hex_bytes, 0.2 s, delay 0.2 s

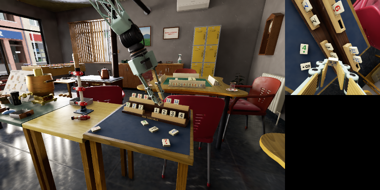R 83 221 688, 41 91 2, 83 -38 40, 28. Base. Camera 370, 0 29 96, 100 1 0

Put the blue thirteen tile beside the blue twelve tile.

7A6A498538BE910B2EDCD800800800
